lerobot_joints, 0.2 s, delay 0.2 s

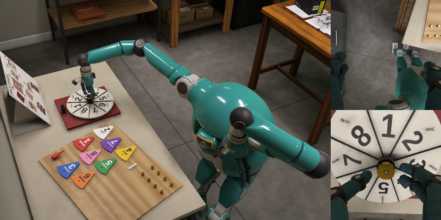R joints 38 107 -41 66 113 -78 68, 358 -703 94, -3 -2 -100, -5 -100 2, 46, tips 0 -32 145, 12 31 146, -12 31 147. L joints 158 93 -92 108 -48 115 -35, 330 290 411, 0 0 -100, 0 -100 0, 126, tips 0 75 145, 12 -74 147, -12 -74 147. Torso joints 434. Base. Camera 1051 797 1426, -48 -58 -67, -79 62 3
{"right_j1.pos": 37.7, "right_j2.pos": 107.3, "right_j3.pos": -41.0, "right_j4.pos": 65.5, "right_j5.pos": 113.4, "right_j6.pos": -77.7, "right_j7.pos": 68.0, "right_grip.pos": 37, "right_thumb_x.pos": 0.0, "right_thumb_y.pos": -32.4, "right_thumb_z.pos": 145.4, "right_index_x.pos": 11.5, "right_index_y.pos": 31.2, "right_index_z.pos": 146.3, "right_middle_x.pos": -11.5, "right_middle_y.pos": 31.0, "right_middle_z.pos": 146.8, "left_j1.pos": 157.6, "left_j2.pos": 92.5, "left_j3.pos": -92.0, "left_j4.pos": 107.9, "left_j5.pos": -47.6, "left_j6.pos": 115.0, "left_j7.pos": -35.1, "left_grip.pos": 100, "left_thumb_x.pos": 0.0, "left_thumb_y.pos": 75.1, "left_thumb_z.pos": 145.4, "left_index_x.pos": 11.5, "left_index_y.pos": -74.0, "left_index_z.pos": 146.6, "left_middle_x.pos": -11.5, "left_middle_y.pos": -74.0, "left_middle_z.pos": 146.5, "t1.pos": 434.0, "forward.pos": 0.0, "left.pos": 0.0, "turn_left.pos": 0.0}

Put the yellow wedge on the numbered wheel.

{"right_j1.pos": 36.8, "right_j2.pos": 115.7, "right_j3.pos": -40.0, "right_j4.pos": 85.0, "right_j5.pos": 115.7, "right_j6.pos": -72.9, "right_j7.pos": 64.9, "right_grip.pos": 67, "right_thumb_x.pos": 0.0, "right_thumb_y.pos": -50.5, "right_thumb_z.pos": 145.3, "right_index_x.pos": 11.5, "right_index_y.pos": 50.2, "right_index_z.pos": 146.3, "right_middle_x.pos": -11.5, "right_middle_y.pos": 49.5, "right_middle_z.pos": 146.8, "left_j1.pos": 157.6, "left_j2.pos": 92.5, "left_j3.pos": -92.0, "left_j4.pos": 107.9, "left_j5.pos": -47.6, "left_j6.pos": 115.0, "left_j7.pos": -35.1, "left_grip.pos": 100, "left_thumb_x.pos": 0.0, "left_thumb_y.pos": 75.1, "left_thumb_z.pos": 145.4, "left_index_x.pos": 11.5, "left_index_y.pos": -74.0, "left_index_z.pos": 146.6, "left_middle_x.pos": -11.5, "left_middle_y.pos": -74.0, "left_middle_z.pos": 146.5, "t1.pos": 434.0, "forward.pos": 0.0, "left.pos": 0.0, "turn_left.pos": 0.0}
